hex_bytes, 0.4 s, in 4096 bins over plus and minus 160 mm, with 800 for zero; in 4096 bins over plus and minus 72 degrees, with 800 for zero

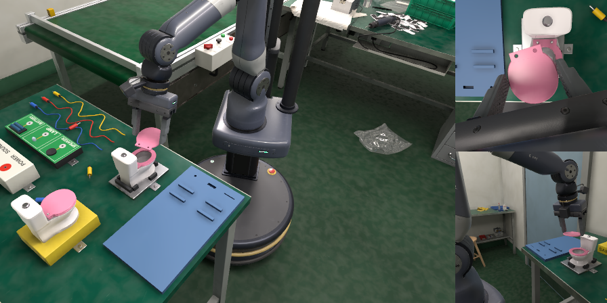R -170 562 632, -15 95 -27, -94 -5 33, 67. Base. Camera 1513, 4 69 72, 100 -6 0

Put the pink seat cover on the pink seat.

7228EE9C07D28629687B5800800800
